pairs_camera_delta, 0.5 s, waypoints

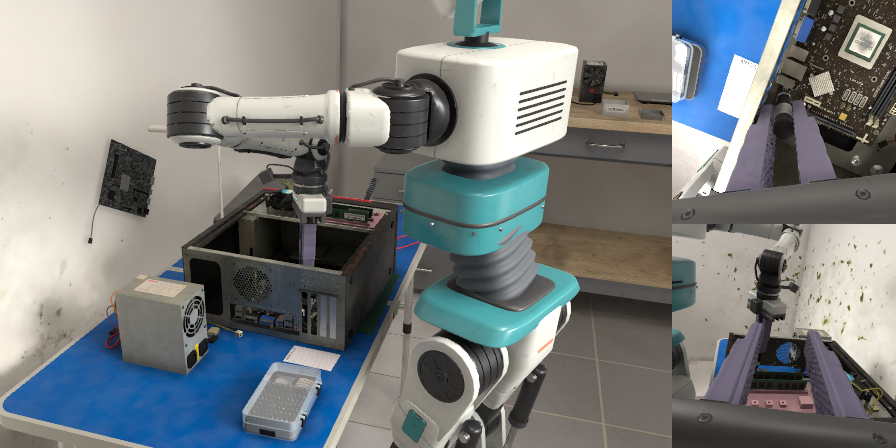R 117 -243 1631, -49 32 -81, -87 -19 45, 42. L -60 96 1331, -4 96 26, -20 -27 94, 17. Base. Camera 739, 1 -93 -38

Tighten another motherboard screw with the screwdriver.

R: position x=+0 y=+0 z=+0 rotation rx=+0.4 ry=+0.2 rz=+0.0 | L: position x=+3 y=+2 z=+1 rotation rx=+0.3 ry=+0.2 rz=+0.1 grip=-17 | base forward=+0 left=+0 turn_left=+0.0
